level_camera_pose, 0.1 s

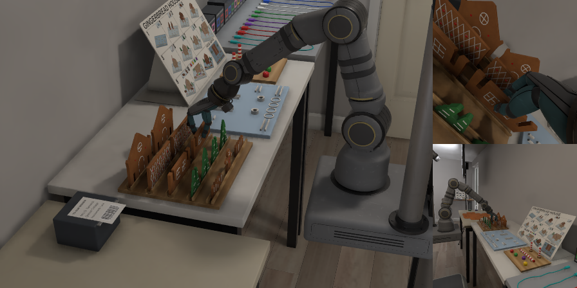R -62 831 1467, 0 100 0, -96 0 27, 4, tips 13 29 105, 18 46 106, 3 46 105. Base. Camera 1734, -1 51 86, 100 2 0
R485708617500600500404500527004t500500500i500500500m500500500 B500500500

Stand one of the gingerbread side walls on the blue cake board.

R487701621500600500407500536000t501510497i500492497m500497499
